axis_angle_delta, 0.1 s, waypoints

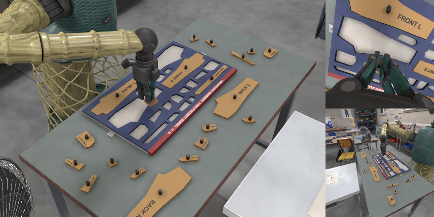R 596 -256 68, 0 -1 -100, -2 100 -1, 11. Base. Camera 1214 -1047 996, -40 58 -71, 83 56 -1

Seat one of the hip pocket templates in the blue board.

position: 3.8 8.6 0.0; rotation: 0.07 -0.02 1.00 7.8; gripper: 0.0
base: 0.0 0.0 -0.1
